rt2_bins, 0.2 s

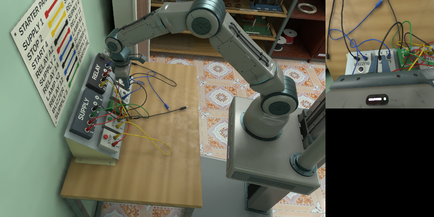R 630 -78 920, -11 -3 -99, -14 99 -1, 10. Base. Camera 366 653 1692, 9 -63 -77, -98 -20 6

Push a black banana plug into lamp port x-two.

0 127 128 125 128 128 128 255 128 128 128
